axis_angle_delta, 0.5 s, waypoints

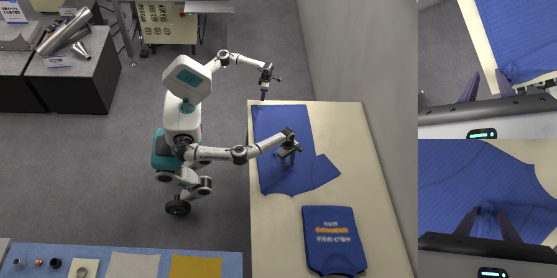R 660 -217 823, 15 -21 -97, -81 -58 0, 58. L 556 313 852, 0 1 -100, -21 -98 -1, 44. Base. Camera 230 -1132 2446, -2 56 -83, 100 1 -2

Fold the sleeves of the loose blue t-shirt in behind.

right position: 0.0 0.0 0.0; gripper: 2.4
left rotation: -0.64 0.74 -0.21 0.1
base: 0.0 0.0 0.0
